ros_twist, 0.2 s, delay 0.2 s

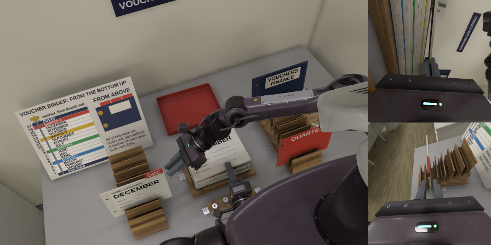R 435 175 190, -10 82 -57, 98 0 -17, 16. L 422 -22 89, 100 -9 0, 1 8 100, 4. Base. Camera 6 198 1034, 56 -12 -82, -33 -94 -9

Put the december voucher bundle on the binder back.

right_twist: {linear: {x: -0.005, y: 0.037, z: -0.028}, angular: {x: 0.00, y: 0.02, z: 0.01}}
right_gripper: {position: 0.000}
left_twist: {linear: {x: 0.000, y: 0.000, z: 0.000}, angular: {x: 0.00, y: 0.00, z: 0.00}}
left_gripper: {position: 0.019}
cmd_vel: {linear: {x: 0.000, y: 0.000}, angular: {z: 0.00}}
